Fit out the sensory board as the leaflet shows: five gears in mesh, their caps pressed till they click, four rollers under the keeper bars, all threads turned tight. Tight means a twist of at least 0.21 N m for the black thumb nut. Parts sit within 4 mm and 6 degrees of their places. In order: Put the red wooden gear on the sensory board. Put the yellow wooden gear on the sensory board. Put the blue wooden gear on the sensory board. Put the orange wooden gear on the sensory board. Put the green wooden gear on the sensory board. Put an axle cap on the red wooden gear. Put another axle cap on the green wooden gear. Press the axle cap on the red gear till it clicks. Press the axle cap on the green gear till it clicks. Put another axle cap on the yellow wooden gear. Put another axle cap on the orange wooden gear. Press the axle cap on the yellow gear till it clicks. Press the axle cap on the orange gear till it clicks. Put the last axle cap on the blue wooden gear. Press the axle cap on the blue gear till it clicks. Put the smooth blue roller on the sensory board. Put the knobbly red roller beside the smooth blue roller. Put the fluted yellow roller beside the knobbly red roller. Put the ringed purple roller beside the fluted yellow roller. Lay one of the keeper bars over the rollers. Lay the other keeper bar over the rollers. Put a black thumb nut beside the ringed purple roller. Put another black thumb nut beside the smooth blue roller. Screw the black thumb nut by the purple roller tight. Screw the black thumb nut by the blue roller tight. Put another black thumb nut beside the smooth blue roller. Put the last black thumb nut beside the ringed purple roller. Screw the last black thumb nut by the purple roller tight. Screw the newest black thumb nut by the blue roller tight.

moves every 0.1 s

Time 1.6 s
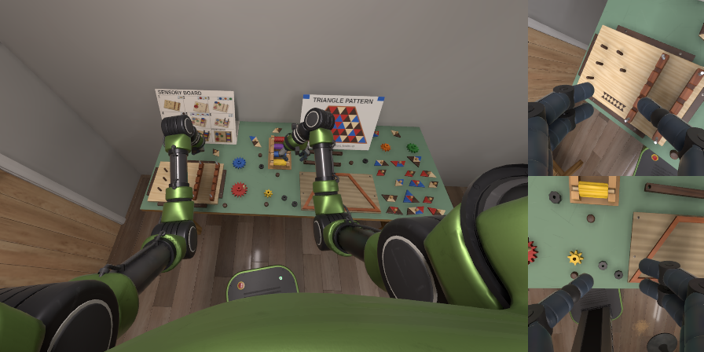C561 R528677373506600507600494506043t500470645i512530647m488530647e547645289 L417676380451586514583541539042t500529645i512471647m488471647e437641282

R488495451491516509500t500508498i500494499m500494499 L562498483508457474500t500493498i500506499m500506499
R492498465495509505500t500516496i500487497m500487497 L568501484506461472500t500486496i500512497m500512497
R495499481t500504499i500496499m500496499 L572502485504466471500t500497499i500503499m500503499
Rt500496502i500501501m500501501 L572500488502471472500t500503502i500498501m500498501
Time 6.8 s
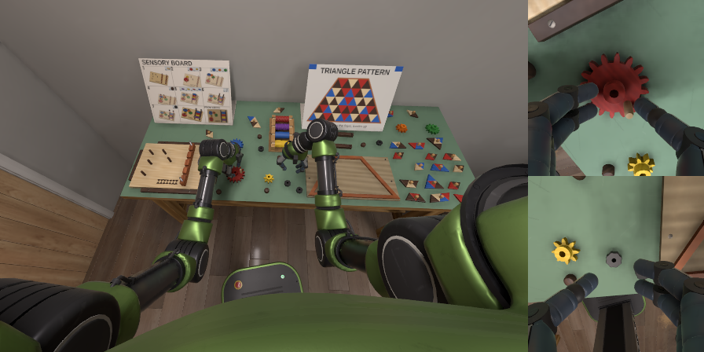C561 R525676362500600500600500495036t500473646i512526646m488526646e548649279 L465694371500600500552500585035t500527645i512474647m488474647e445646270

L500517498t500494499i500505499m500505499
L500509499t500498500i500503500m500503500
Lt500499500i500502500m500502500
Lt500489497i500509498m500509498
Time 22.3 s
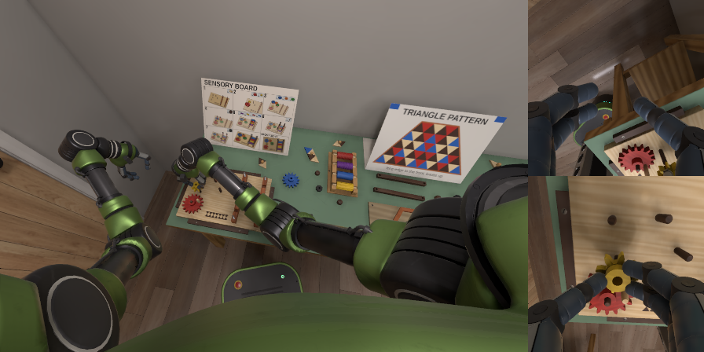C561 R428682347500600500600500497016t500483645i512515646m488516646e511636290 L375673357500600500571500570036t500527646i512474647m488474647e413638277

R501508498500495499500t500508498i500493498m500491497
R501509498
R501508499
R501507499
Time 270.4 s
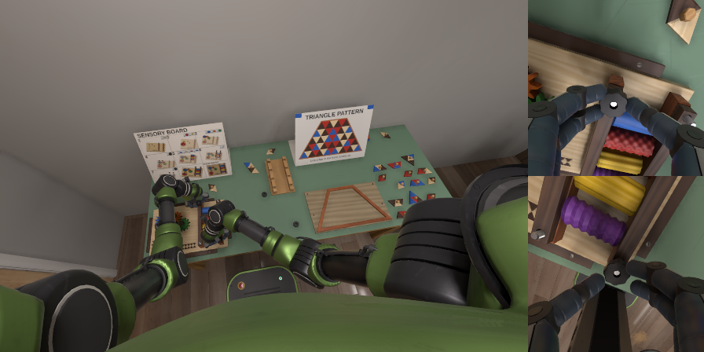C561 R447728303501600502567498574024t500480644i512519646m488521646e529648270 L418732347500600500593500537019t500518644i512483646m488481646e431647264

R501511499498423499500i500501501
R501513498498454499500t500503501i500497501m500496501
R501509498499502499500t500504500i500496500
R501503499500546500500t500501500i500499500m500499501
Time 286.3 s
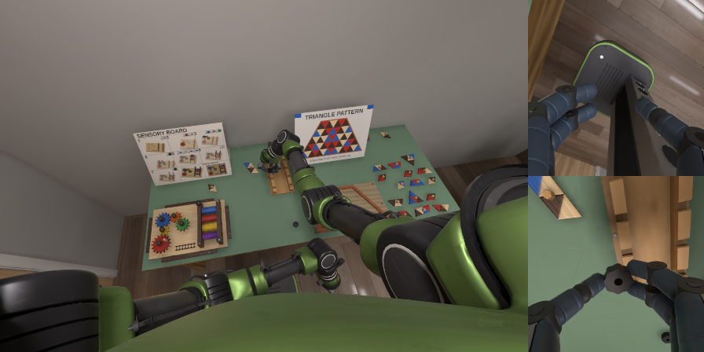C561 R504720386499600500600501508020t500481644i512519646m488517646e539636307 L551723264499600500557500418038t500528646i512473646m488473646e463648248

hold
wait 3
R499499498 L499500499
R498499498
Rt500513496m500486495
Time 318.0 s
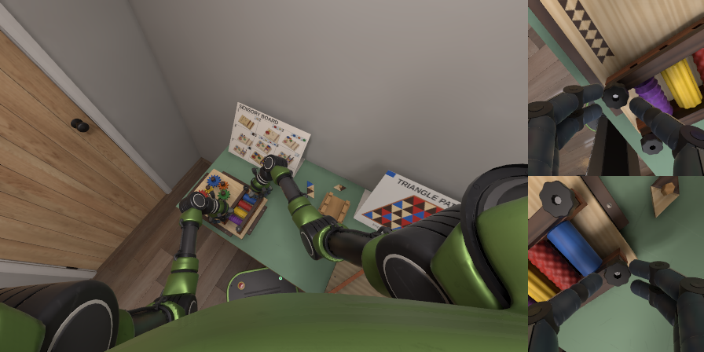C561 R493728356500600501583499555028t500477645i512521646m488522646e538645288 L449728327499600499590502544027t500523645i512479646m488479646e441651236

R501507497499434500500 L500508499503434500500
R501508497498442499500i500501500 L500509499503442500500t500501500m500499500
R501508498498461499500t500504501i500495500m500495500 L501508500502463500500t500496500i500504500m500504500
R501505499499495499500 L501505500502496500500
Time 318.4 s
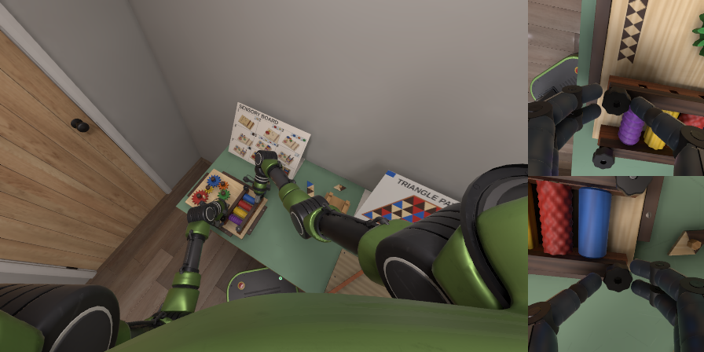C561 R493730355499600501528500596028t500477645i512522647m488522646e531639300 L449730327500600499540501592027t500523645i512479646m488478646e441651228

R501502499500525500500 L501503499501526500500t500498500i500501500m500501500
R501500499500548500500t500503498i500498499m500498499 L501501499500547501500t500496498i500502499m500502499
R500500499500561500500t500509496i500495498m500494498 L501500498500561501500t500489495i500507497m500507497
R500500499500571500500t500511495i500494497m500491497 L502499499500571500500t500483493i500511496m500512496
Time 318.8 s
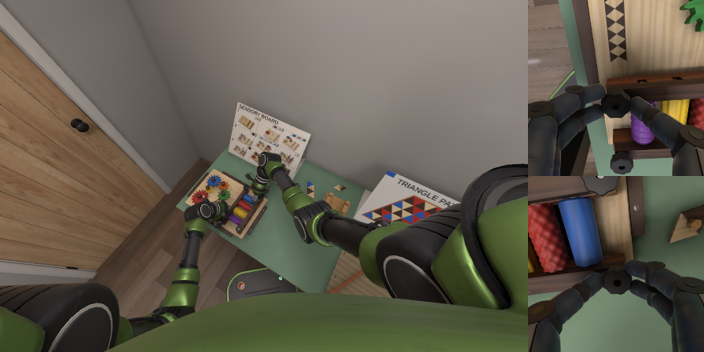C561 R493731355500600501564499577022t500480645i512518646m488520647e534642294 L449731326498600500574501568022t500520645i512482645m488481646e441651232

R500499499500576500500i500494498m500490497 L501499499500576499500t500483493i500511496m500513495
R500499499500577501500t500512495i500493497m500489496 L501498498499577499500t500482493i500512496
R500499499501577501500t500513495m500489496 L500498498499577500500t500482493i500513496m500514495
R500499499501574501500t500514495i500491497m500487495 L500498498499573500500
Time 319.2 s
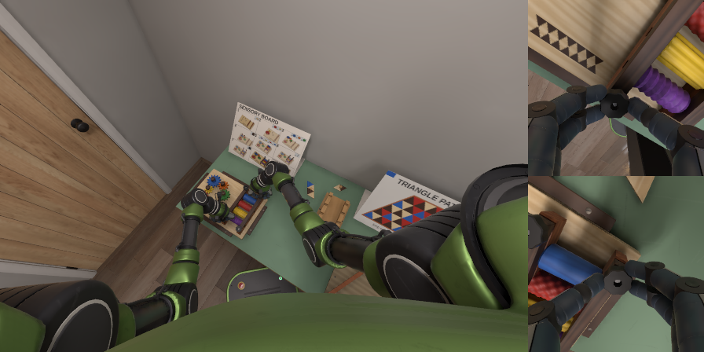C561 R493731356501600499600499499020t500481644i512517645m488519646e541648279 L450732326499600501599501485019t500519644i512483645m488483645e440651245

R500498499501568501500i500490497m500487495 L500498498499567500500
R501498498501561501500t500514495 L500498498499560500500t500484494i500512496m500513496
R500495498502534501500t500507498i500496499m500494498 L500494499499533500500t500492497i500506498m500506498
R499489498502497501500t500500499i500501500m500501500 L501489499499497500500t500501500i500501500m500501500
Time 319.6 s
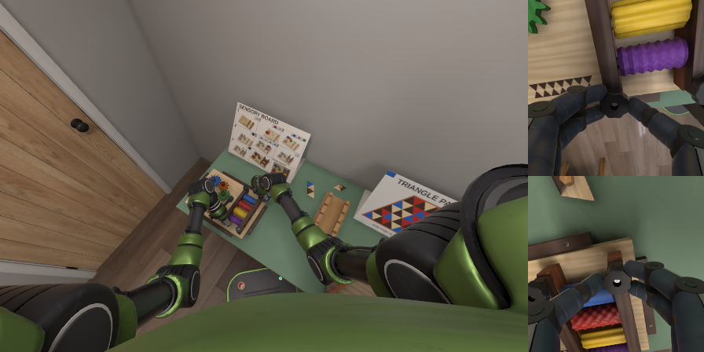C561 R493731356500600499576499435020t500481644i512517646m488519646e543650270 L449731326500600502566501425019t500519644i512483646m488482646e440650255

R499484498501465501500t500499500i500502500m500502500 L501485499499464500500t500502500i500499500m500499500
R499485498501444500500t500499499i500502499m500502500 L501486499500443500500
R499491498501432500500 L501491498501432499500i500499499
R500497499500426500500t500499500i500503500m500502500 L500497499501426499500t500501500i500497500m500498500
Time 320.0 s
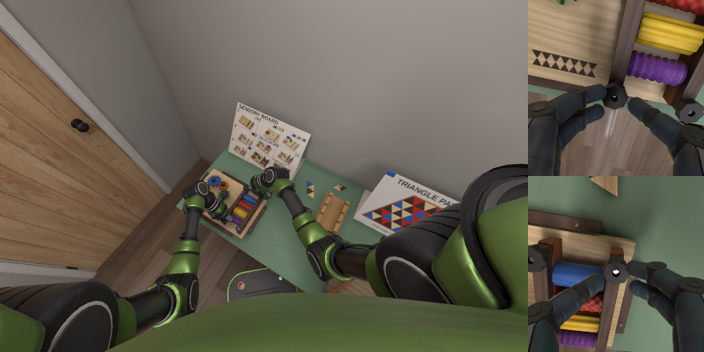C561 R493727356501600501598499481023t500479644i512519645m488520646e542649275 L449727326499600501595502469022t500521644i512482645m488481646e440651248

R499499500499423501500t500498501i500503501 L500499501501424499500t500502501i500496501m500497500
R500501500499423501500t500498501 L500502501501423499500t500502501
R500504499499424500500t500498501i500502501 L500504501502424499500t500502501m500497501
R501506498499431500500m500501501 L500507499502430499500
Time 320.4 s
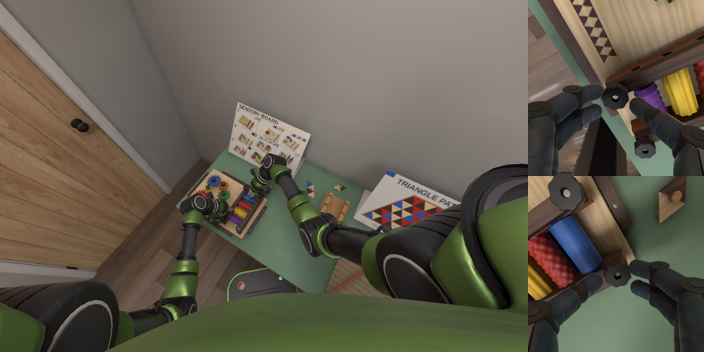C561 R493728356500600502576499564027t500477645i512521646m488522646e537645289 L449728327499600499584502554027t500522645i512478646m488479646e441651234

R501508497498439499500 L500508499502439500500i500499500
R501508497498449499500t500502500i500498500m500498500 L500509499502449500500t500498500i500503500m500503500
R501506498499478499500t500504500i500496500m500495500 L501507500502478500500i500502499m500503499
R500503499499511499500 L501504500502511500500t500490497i500508498m500508498
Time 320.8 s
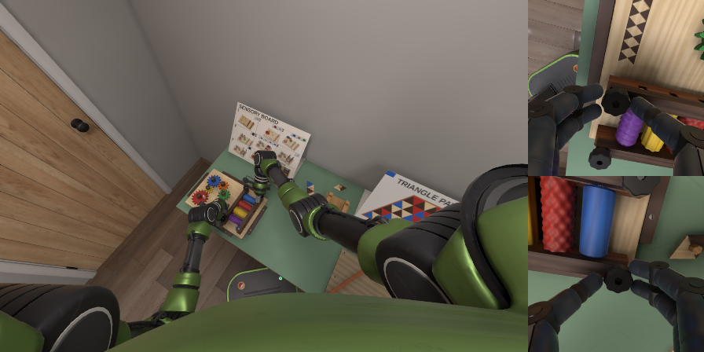C561 R493731355499600500526500597026t500479645i512521646m488521647e530638301 L449731327500600499538501592026t500523645i512480646m488479647e441651228

R500501500500538500500t500504499i500497499m500496499 L501501499501538501500t500482493i500513496m500514495
R500500499500555500500t500511496i500492497m500491497 L501500498500555501500t500478490i500516494m500516494
R500500499500566500500t500517492i500488495m500486494 L501500498500567500500t500480491m500513495
R500499499500573500500t500515494i500490497m500487495 L501499498500574500500t500480492i500515495
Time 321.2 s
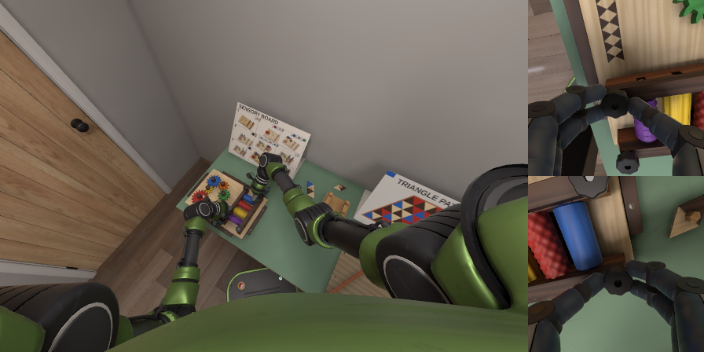C561 R493731355501600500572499570020t500481644i512517645m488519646e535643293 L449731326498600500580501560019t500519644i512482645m488484645e441651233

R500499499500577501500t500515494i500490497m500486495 L501499498500577499500
R501499498501577501500t500516494i500490497m500485495 L501499498499577500500
R501499498501577501500 L500499498498577500500t500481493
R500498498501571501500 L500499498498571500500t500482493
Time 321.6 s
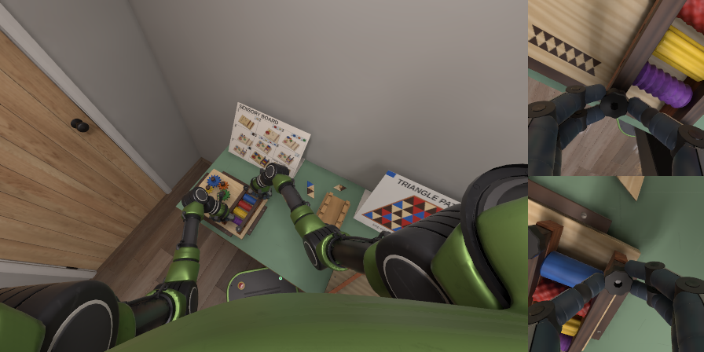C561 R493731356501600500599499488020t500482644i512517645m488519646e541649278 L450731326498600502597502475019t500519644i512482646m488483645e440651247

R500498498501564501500 L500499498498564500500
R500497498501550501500t500511496i500493498m500490497 L500497498498550500500t500487495i500511496m500509497
R499492497501516501500t500503499i500498499m500497499 L501492499499516500500t500496499i500503499m500503499
R499487497501481501500t500499500i500501500m500501500 L501487499499481500500t500501500i500499500m500499500
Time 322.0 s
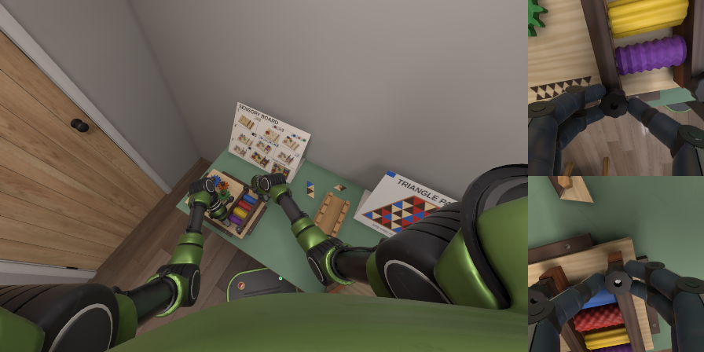C561 R493731356500600499575499434021t500481644i512517646m488519646e543650270 L449731326499600501566501425020t500519644i512481646m488482646e440650255

R499484497501453500500t500498500i500502500m500502500 L501485500500452499500t500502500i500499500m500499500
R499487497501436500500 L501488499501437499500
R499494498501428500500i500502500m500502500 L501495499501428499500i500498500m500499500
R499498500500424501500t500499500i500503500 L500499500501425499500t500502500m500497500
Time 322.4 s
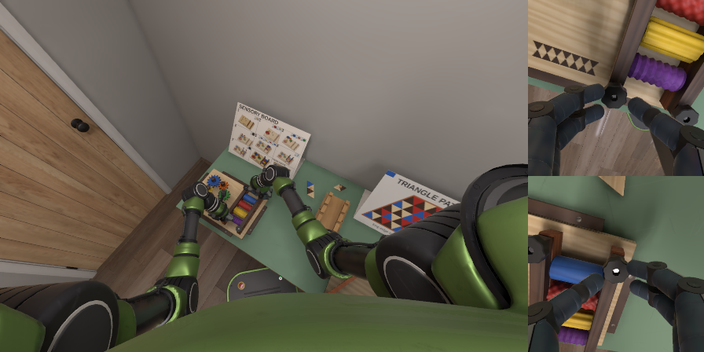C561 R493727355501600501600499492024t500479644i512519646m488521646e542649277 L450727327499600501598501479023t500521644i512480646m488481646e440651246

R499500501499423501500t500498501i500503501m500501500 L500500501501423499500t500502501i500498501m500497501
R500502500499423501500t500498501m500501500 L500503500501423499500t500502501m500497501
R500505499499427500500t500498501 L500505499501427499500
R501507498499434500500i500501500 L500508499502435500500i500499500
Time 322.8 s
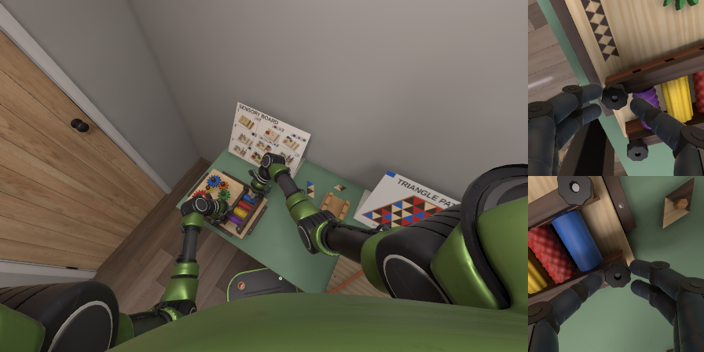C561 R493728355500600502569499572028t500477645i512522647m488522646e536644291 L450728326499600499578501563028t500523645i512478647m488478647e441651232

R501508498499442499500 L500509499502442500500
R501507498499462499500t500501500i500499500 L500508500502462500500t500496501i500505500m500505500
R500505498499495499500t500507498i500495499m500495499 L501505500502495500500t500496500i500505500
R500502499499525499500t500502500i500498500m500498500 L501503499501526501500t500498500i500501500m500501500
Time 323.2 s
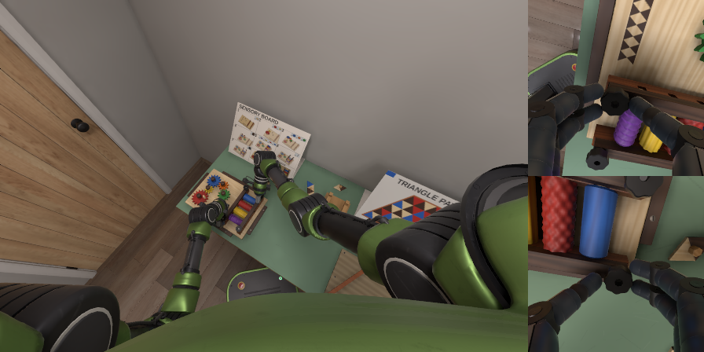C561 R493731355500600501527499596027t500478645i512521646m488522646e530639300 L450731327500600500539500592024t500521646i512480647m488480647e441651228

R500500500500548500500t500503499i500498499 L501501499501548501500t500496498i500503499m500503499
R501500499500561500500t500510497i500493498m500492498 L501500499500562501500t500491497i500506498m500507498
R501499499500570501500t500518492i500487495m500486495 L502499499500571500500
R500499499500575501500t500519491i500486495m500484494 L501499498500575500500m500506498
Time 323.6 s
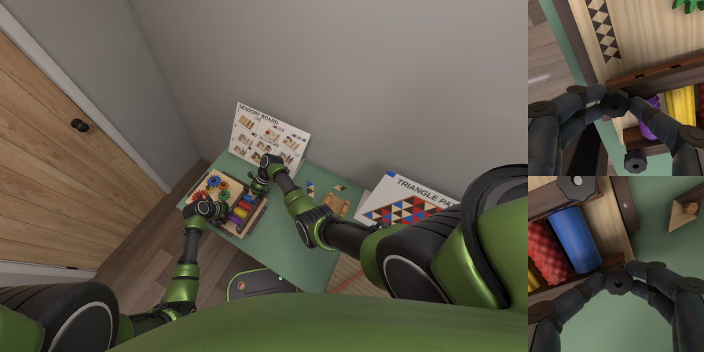C561 R493731355501600500579499562020t500482644i512518645m488520646e536644291 L449732327498600500586501550022t500520645i512482646m488482646e441651235

R500499499500577501500t500518492i500487495m500483494 L501499498499576499500t500491497i500506498m500507498
R501498498500578501500t500517493i500487496 L501499498499577500500t500490496i500507497m500508497
R501498498501574501500t500509497i500493498m500491497 L501499498499574500500t500494499i500504499m500504499
R500498498501567501500t500501500i500499500m500499500 L501498498499567500500t500499500i500501500m500501500
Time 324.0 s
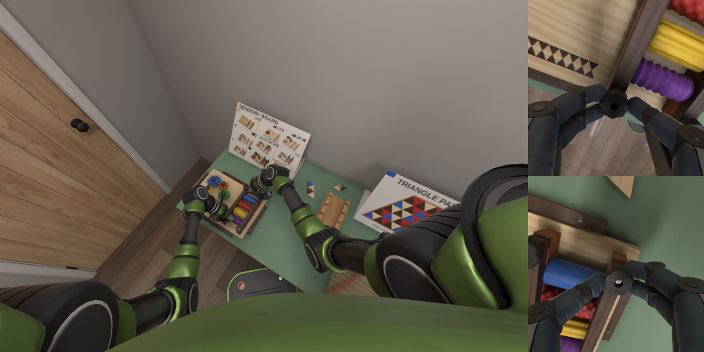C561 R493731356501600499597499477019t500482644i512517645m488520646e542649276 L450732326499600502593502464021t500520645i512482646m488481646e440651248

R500499497501560501500t500499500i500502500m500502500 L500498498498560500500t500502500i500499500m500499500
R499498497501545501500 L500499499498545500500t500503500i500498500m500498500
R499499498502527501500 L500499499499527501500t500503500
Rt500501499
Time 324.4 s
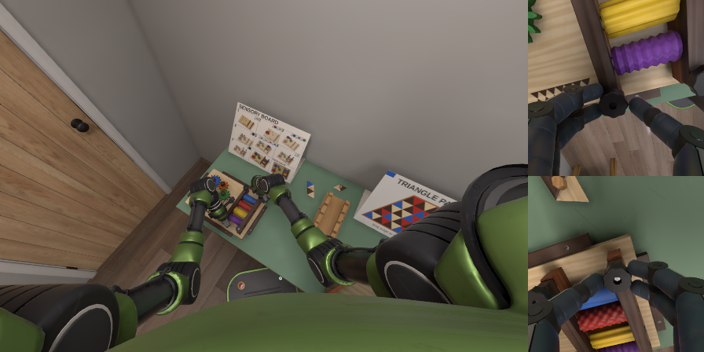C561 R493731356500600499569500428024t500480644i512520646m488522646e543650270 L450731326500600501559501419026t500522645i512479647m488479647e440649257

Lt500501500
R500499499
Lt500499500
R500498499500496499500 L500498500500496500500
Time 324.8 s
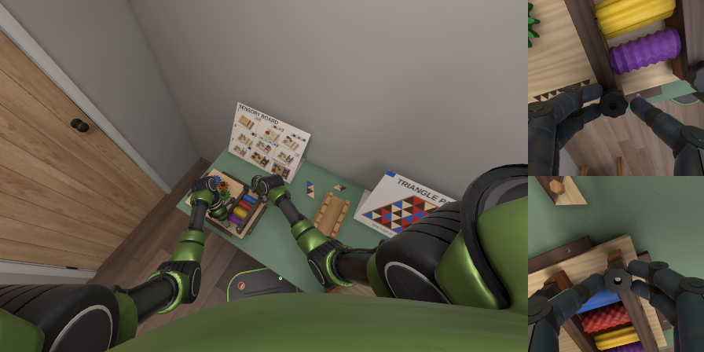C561 R493731356500600500567501426024t500480644i512520646m488522646e543650269 L449731326499600501557501418028t500523645i512478647m488479647e441649258

R500493499500481499500i500498499 L500494500500480500500
R501488499500464499500 L500489500500463499500
R501485499500448500500t500502499 L499487500500448499500t500501500i500499500m500499500
R500489499500437500500 L499490500500437499500
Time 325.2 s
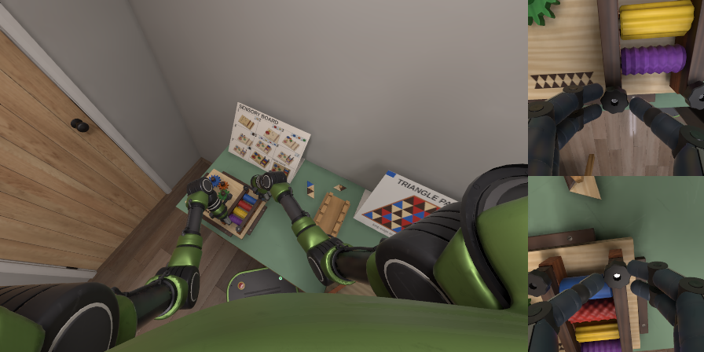C561 R493729356501600500588499452023t500480644i512519645m488522646e543650271 L449729326499600500581501442027t500522645i512479647m488479647e440650253

R499494499500429501500t500501500i500501500 L500495499500430499500
R499498500499425501500t500497501i500502501 L501498499500425499500
R500500500499423501500t500496502i500503501m500501500 L500500500501424500500
R500502499499423500500 L500502500501423500500
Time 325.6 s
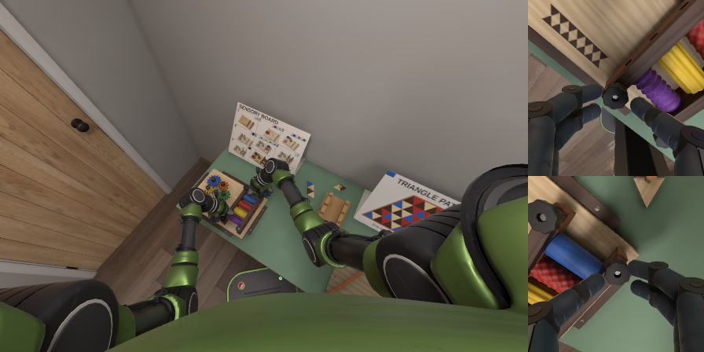C561 R493728356501600501594499534025t500479644i512520645m488522646e539647284 L449728327499600499598501522028t500523645i512478647m488478647e441651240

R501504498499426500500t500497501i500502501 L500505500501426500500
R501506498498434499500 L500507499502434500500
R501508498498441499500 L500509499502442500500
R501508498499459499500t500504500i500496500m500496500 L500509500502459501500t500496501i500505500m500505500
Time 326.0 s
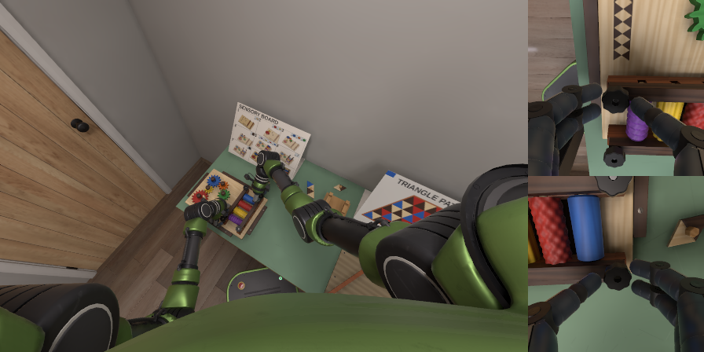C561 R493730356500600501541499591029t500476645i512522646m488523646e532640298 L449730327500600498552501585028t500523645i512478647m488478647e441651229

R501505498499491499500 L501506500502492501500
R501502499500523499500i500496500 L501503500501523500500t500496500
R501501499500546500500t500501500i500499500m500499500 L501500499501546500500t500495498i500504499m500505499
R500500499500561500500t500510497i500493498m500493498 L501500499500560500500t500490495i500507497m500508497
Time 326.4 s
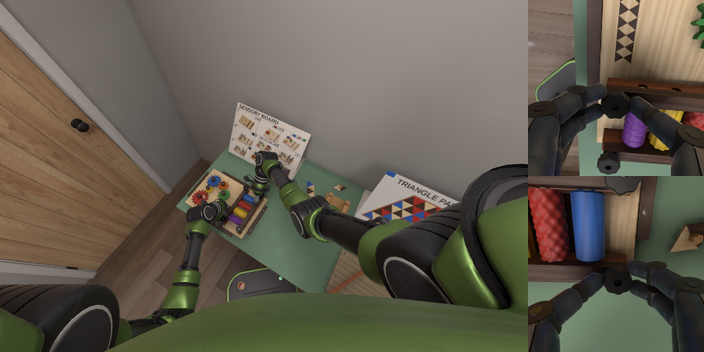C561 R493731355501600500548499588024t500479645i512519646m488520646e532640298 L449732327500600499558501581022t500521646i512482647m488481647e441651230

R500500499500570501500t500517492i500488495m500487495 L502500499500570500500t500489495
R500499499500575501500t500517493i500488495m500486495 L502499499500575499500t500492497i500504499m500505498
R500499499501576501500i500488496m500486495 L501499499500577499500t500491497i500504499m500506498
R500498499501577500500 L500498498500577499500t500489496i500507498m500509497
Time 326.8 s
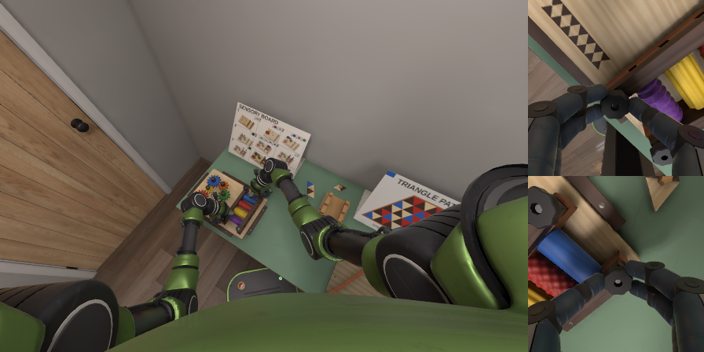C561 R493732356501600500597499524019t500482644i512517645m488519646e539647284 L449732327499600500599501511020t500520644i512483646m488482646e441651242

R500498499501575501500 L500498498499574499500t500488496i500508497
R500498499501568501500 L500498498499567499500m500510497
R501498498502561501500 L500498498499561500500i500508497
R500495498502537501500t500508497i500495498m500493498 L500495498499537500500t500494498i500504499m500505499
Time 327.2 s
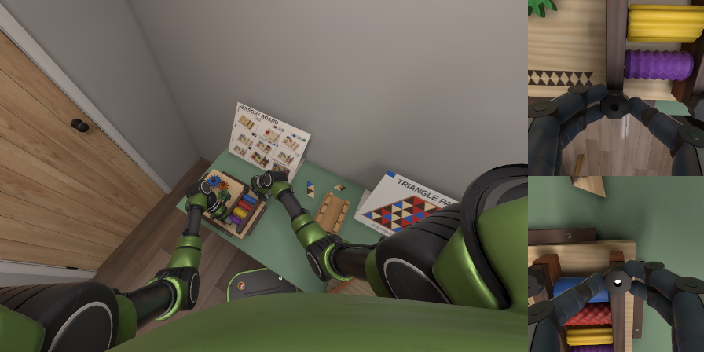C561 R493732356501600499584498445019t500482644i512517646m488519646e543650272 L449732326500600501576501435020t500519644i512483646m488482646e440650254

R499490498502501501500t500501500i500501500m500501500 L500490499499501500500t500501500i500500501m500501500
R499485498501468500500t500499500i500502500m500502500 L500485499499468500500t500502500i500499500m500499500
R499485498500445500500t500499500i500502500m500502500 L500485500500445500500t500503500i500498499m500498499
R499490498500433500500 L501491499500433500500
